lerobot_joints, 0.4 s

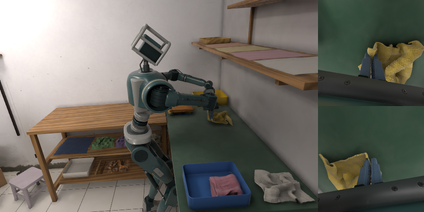R joints 76 -3 -90 63 -107 84 -6, 501 64 64, 6 -3 -100, -95 29 -7, 4. L joints 83 35 -100 71 89 -71 -84, 571 222 64, 6 -5 -100, 85 -51 8, 4. Torso joints 389. Base. Camera -158 -1207 723, 19 91 -36, 97 -23 -7
{"right_j1.pos": 75.6, "right_j2.pos": -2.7, "right_j3.pos": -90.0, "right_j4.pos": 62.7, "right_j5.pos": -107.1, "right_j6.pos": 84.0, "right_j7.pos": -6.4, "right_grip.pos": 3, "left_j1.pos": 82.9, "left_j2.pos": 34.6, "left_j3.pos": -99.6, "left_j4.pos": 70.8, "left_j5.pos": 88.7, "left_j6.pos": -70.7, "left_j7.pos": -84.1, "left_grip.pos": 4, "t1.pos": 389.5, "forward.pos": 0.0, "left.pos": 0.0, "turn_left.pos": 0.0}

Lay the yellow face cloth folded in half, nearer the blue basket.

{"right_j1.pos": 78.0, "right_j2.pos": -0.4, "right_j3.pos": -88.1, "right_j4.pos": 66.8, "right_j5.pos": -105.2, "right_j6.pos": 87.5, "right_j7.pos": -1.8, "right_grip.pos": 6, "left_j1.pos": 86.1, "left_j2.pos": 36.0, "left_j3.pos": -99.5, "left_j4.pos": 74.3, "left_j5.pos": 89.4, "left_j6.pos": -73.7, "left_j7.pos": -76.2, "left_grip.pos": 0, "t1.pos": 394.0, "forward.pos": 0.1, "left.pos": 0.0, "turn_left.pos": 0.0}
